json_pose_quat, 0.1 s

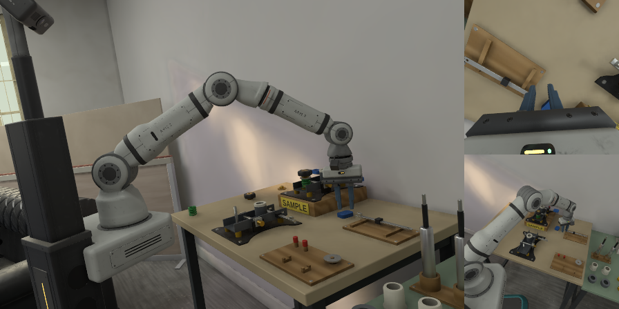R 483 -531 69, 0 0 -100, -28 96 0, 24. Base. Camera -552 -961 417, 77 63 -13, 61 -78 -14
{"arm": {"position": [0.483, -0.531, 0.069], "rotation": [0.001, 0.139, -0.990, 0.002], "gripper": 0.024}, "base": [0.000, 0.000, 0.000]}

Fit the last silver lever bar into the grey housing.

{"arm": {"position": [0.492, -0.558, 0.066], "rotation": [0.000, 0.292, -0.956, 0.003]}}
